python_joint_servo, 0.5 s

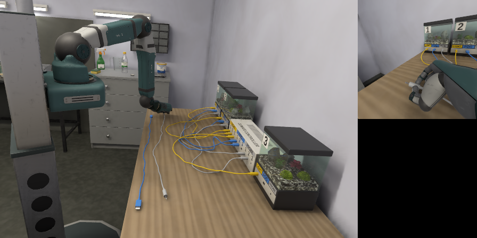R joints -23 68 109 -57 56, 583 263 18, 28 67 -69, 94 -32 8, 0, tips 19 35 107, 19 56 109, 6 45 63. Torso joints 718. Base. Camera -91 -897 491, 53 77 -35, 84 -54 8
arm.servo_j([-0.403, 1.187, 1.899, -0.987, 0.985])
arm.gripper.move(0.000)
arm.move_thumb(0.019, 0.035, 0.107)
arm.move_index(0.019, 0.056, 0.109)
arm.move_middle(0.006, 0.045, 0.063)
torso.move(0.718)
base.move(0.000, 0.000, 0.000)

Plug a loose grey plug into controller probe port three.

arm.servo_j([-0.217, 0.990, 2.124, -0.905, 1.107])
arm.move_thumb(0.019, 0.050, 0.098)
arm.move_index(0.022, 0.040, 0.098)
arm.move_middle(0.006, 0.045, 0.062)
